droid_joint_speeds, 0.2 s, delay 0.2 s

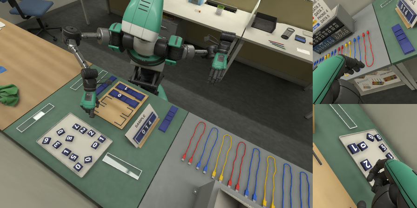R joints 136 42 -110 96 82 -58 50, 656 -125 65, -3 2 -100, 99 16 -3, 25, tips 16 19 107, 17 75 107, 6 44 74, -10 40 66, -22 39 59. L joints 131 123 -57 125 108 -100 6, 300 459 216, 0 0 -100, -100 0 0, 96, tips 15 12 123, 21 -106 124, 4 -106 125, -13 -107 122, -28 -104 102. Torso joints 85. Base. Camera 1047 261 821, -59 -8 -81, -25 96 9

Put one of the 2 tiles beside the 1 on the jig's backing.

[-0.32, -0.52, -0.01, -0.97, -0.10, -0.14, 0.31, 0.74, 0.000, 0.000, 0.000, 0.000, 0.000, 0.000, 0.000, 0.000, 0.000, 0.000, 0.000, 0.000, 0.000, 0.000, 0.000, 0.00, 0.00, 0.00, 0.00, 0.00, 0.00, 0.00, 0.00, 0.000, 0.000, 0.000, 0.000, 0.000, 0.000, 0.000, 0.000, 0.000, 0.000, 0.000, 0.000, 0.000, 0.000, 0.000, 0.001, 0.000, 0.000, 0.00]
